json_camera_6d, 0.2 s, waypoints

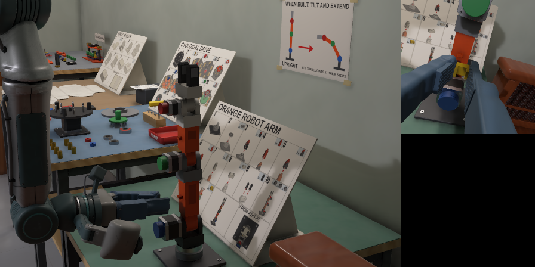R -77 144 1033, 89 -2 46, 45 25 -86, 19. Base. Camera 567, 0 -96 -27
{"arm": {"position": [-0.077, 0.144, 1.033], "rotation": [0.096, -0.967, -0.235, 0.446, 0.253, -0.859], "gripper": 0.019}, "base": [0.000, 0.000, 0.000]}

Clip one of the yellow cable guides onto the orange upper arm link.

{"arm": {"position": [-0.067, 0.138, 1.042], "rotation": [0.089, -0.968, -0.235, 0.446, 0.250, -0.859], "gripper": 0.000}, "base": [0.000, 0.000, 0.000]}
